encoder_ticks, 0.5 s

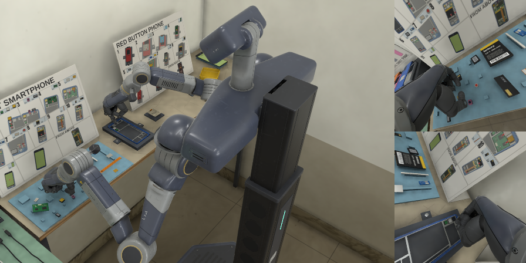R joints 16 59 -59 79 46 -73 7, 574 2 47, 0 0 -100, 77 64 0, 0, tips 21 44 80, 17 48 125, 6 44 74, -10 40 66, -22 39 60. L joints 84 38 -68 113 35 -84 10, 447 360 27, 1 0 -100, -99 -13 -1, 5, tips 18 -32 106, 18 -62 108, 6 -44 74, -10 -40 66, -21 -39 60. Torso joints 537. Base. Camera -434 849 1078, 45 -62 -64, -79 -61 4
2233,2715,1378,2951,2574,1218,2130,0,21,44,80,17,48,125,6,44,74,-10,40,66,-22,39,60,2999,2478,1279,3330,2446,1088,2160,5,18,-32,106,18,-62,108,6,-44,74,-10,-40,66,-21,-39,60,537,0,0,2048

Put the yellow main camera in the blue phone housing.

2233,2715,1379,2951,2574,1218,2129,0,21,45,80,17,48,124,6,44,74,-10,40,66,-22,39,60,3033,2475,1288,3317,2459,1094,2121,6,18,-33,106,18,-62,108,6,-44,74,-10,-40,66,-21,-39,59,537,0,0,2048
